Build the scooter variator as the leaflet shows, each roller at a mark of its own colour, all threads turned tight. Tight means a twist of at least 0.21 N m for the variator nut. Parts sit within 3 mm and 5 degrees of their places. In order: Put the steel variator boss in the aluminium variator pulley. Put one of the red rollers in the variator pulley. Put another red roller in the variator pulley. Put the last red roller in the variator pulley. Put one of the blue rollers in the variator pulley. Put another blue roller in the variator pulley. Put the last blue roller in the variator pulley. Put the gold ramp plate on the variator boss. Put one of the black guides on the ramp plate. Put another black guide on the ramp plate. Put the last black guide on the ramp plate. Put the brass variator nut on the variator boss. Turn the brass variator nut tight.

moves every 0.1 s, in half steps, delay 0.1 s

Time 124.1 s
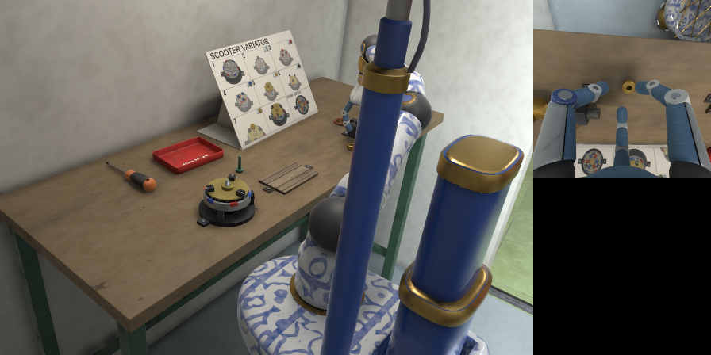C530 R579654588499600500408499460044t500470646i526515647m474515646e587604509

hold
hold
R487504490
R476510485
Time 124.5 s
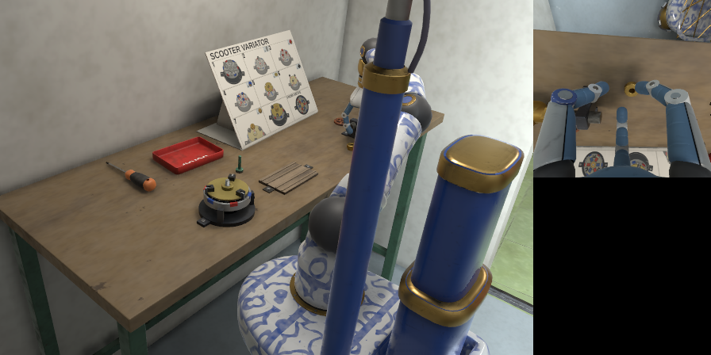C530 R579654589500600500408500461044t500470646i526515647m474515646e587604508

R478518485
R487526492
R494528497
R496526497
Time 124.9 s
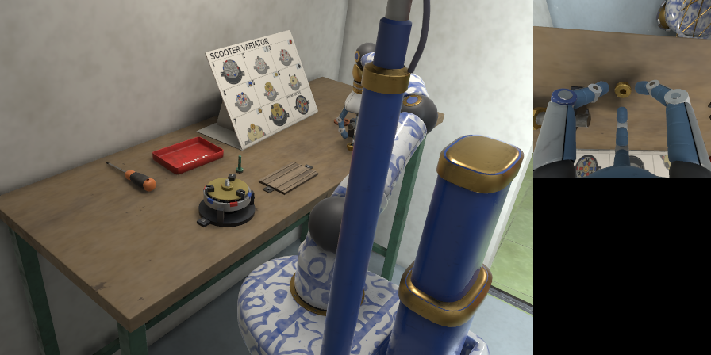C530 R575659586500600500408500461044t500470646i526515647m474515646e590604506

R498516500
R500506500
hold
Rt500502500i498499500m502499500
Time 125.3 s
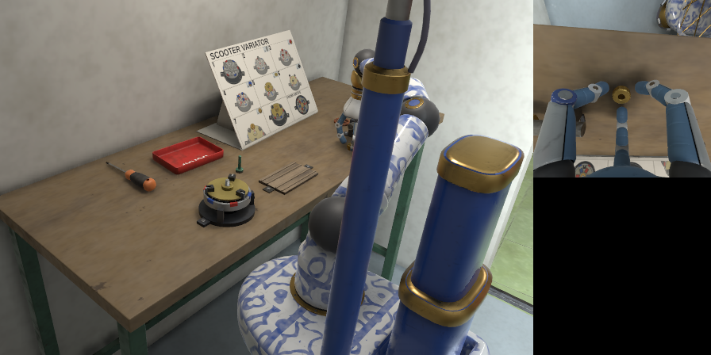C530 R575661586500600500408500460044t500470646i526515647m474515646e591605506

Rt500507500i493496500m507496500
Rt500511500i490494500m510494500
Rt500511500i490494500m510494500
Rt500502500i497498499m503498499
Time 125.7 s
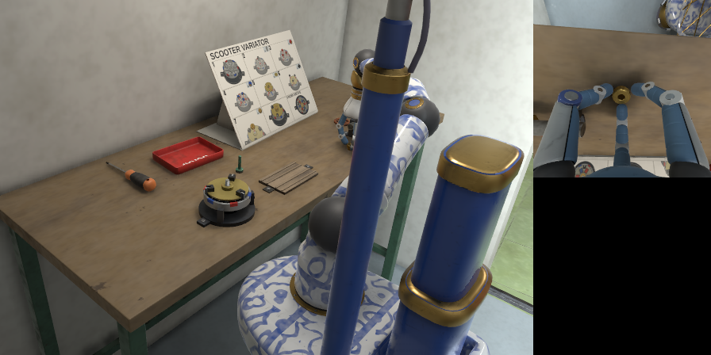C530 R575661586500600500408500460025t500480646i518510647m482510647e591605506

Rt500503498i494497497m507496497
Rt500504497i494497496m507496496
Rt500507497i493496497m508495496
Rt500506498
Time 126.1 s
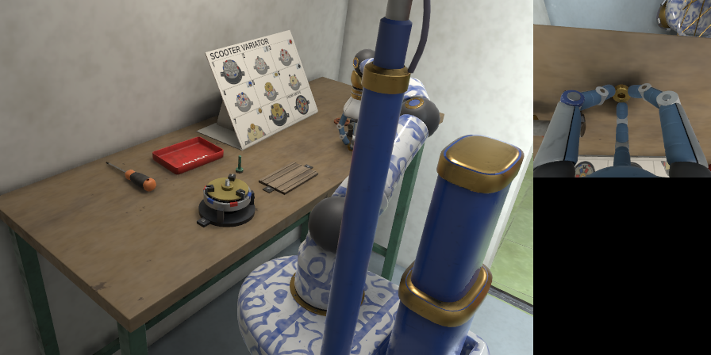C530 R575661586500600500408500460022t500480645i516509645m483510646e591605506

Rt500505499i495497499m506496498
hold
R500500500m503497499
R500482500i495498498m504498499
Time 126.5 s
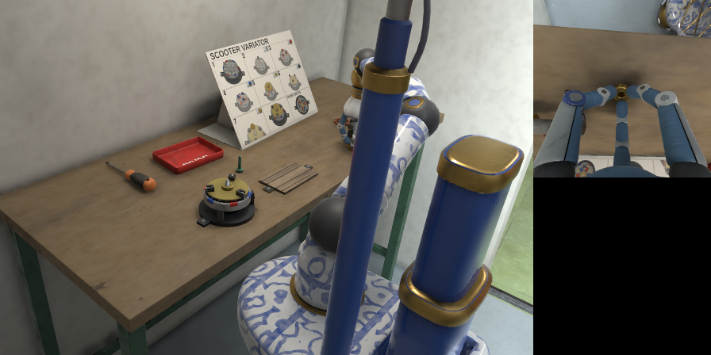C530 R575661586500600500408500460016t500484645i514508645m486507645e591605506

R496454497500498500500t500502499i495498498m505498498
R484416486500492500500t500503499i495498498m506498498
R468396467500482500500t500504499i496497498m505498498
R443406442500470500500t500497502i505502503m496502503
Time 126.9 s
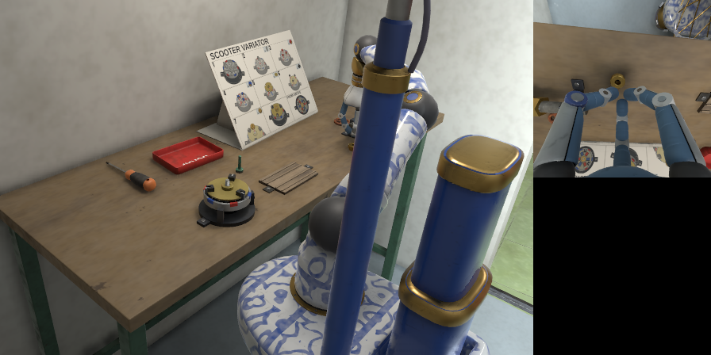C530 R571646583500600500411500455005t500487644i508505643m492505643e588598504

R420430421500458500500t500496502i504502502m496502502
R406462407498450500500t500500501i499500500m501499500
R415488414498454500500t500500501i503502501m497502501e519480462
R452500451498472500500i503502502m497502502
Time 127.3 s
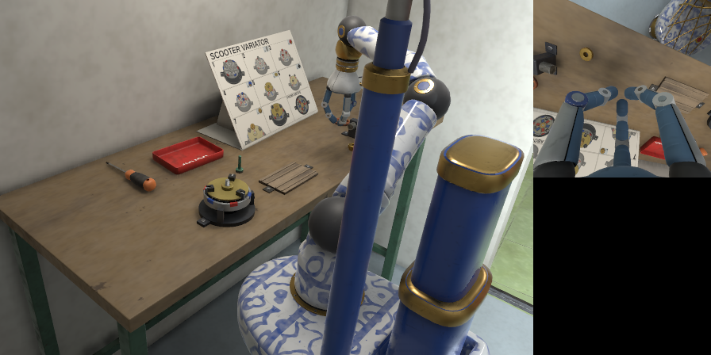C530 R554636566501600501429501430009t500485646i510506645m490506645e591589494

hold
hold
R500502500
hold
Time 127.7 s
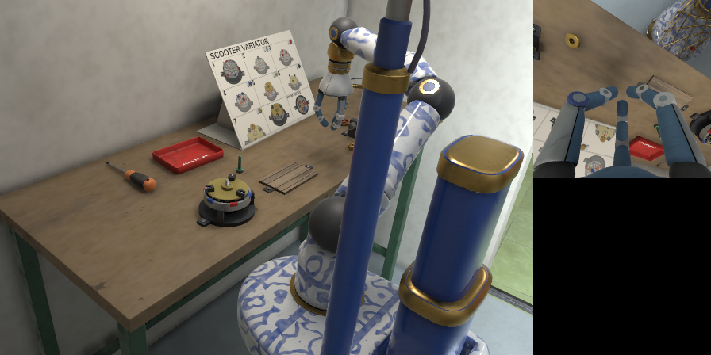C530 R553636564500600500432501426015t500485646i514508647m486508647e591589494

R500500500t500499500
R511502510500502500500t500493500i505503500m495503500
R527506526500506500500t500488500i510506500m490506500
R552516551500512500500t500487500i511506500m489506500
R577524575500518500500
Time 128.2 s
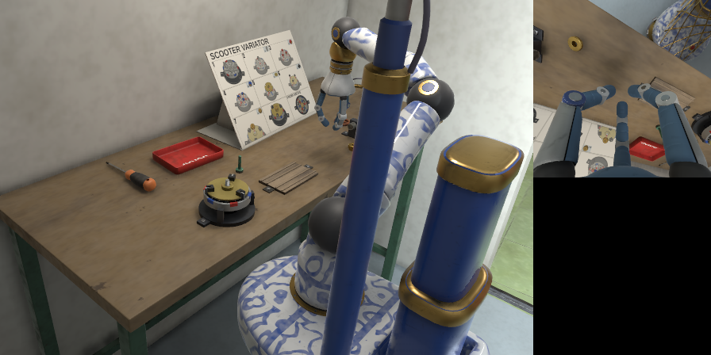C530 R556637567500600500430500429030t500476646i520511647m480512647e591592497

R584544582500518500500
R579570575502514500500i502501500m498501500
R557578556502510498500
R534566533
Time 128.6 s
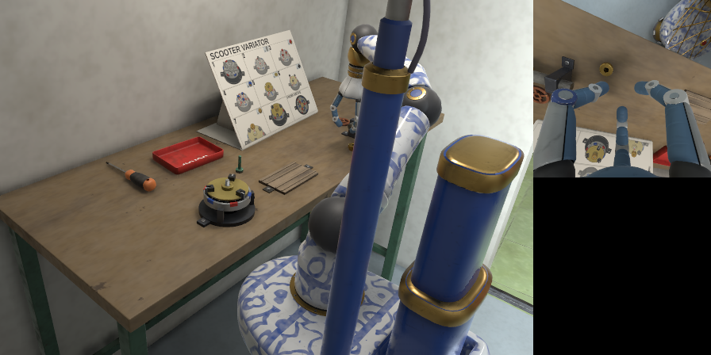C530 R572648583499600499423499437043t500470646i526515647m475515647e589602506

R514542516
R505518505
hold
hold
